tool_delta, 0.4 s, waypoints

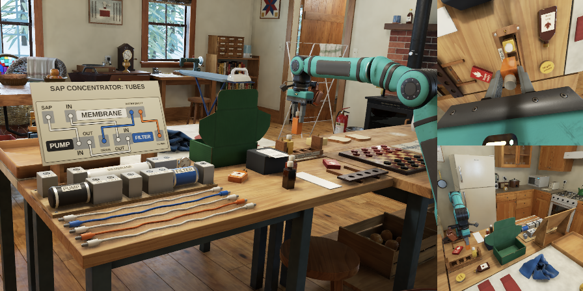R 354 317 1860, 0 100 -1, -58 0 81, 31. Base. Camera 495, 1 24 97, 100 -5 0

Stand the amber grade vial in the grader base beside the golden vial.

R488506558500500498469 B500500500
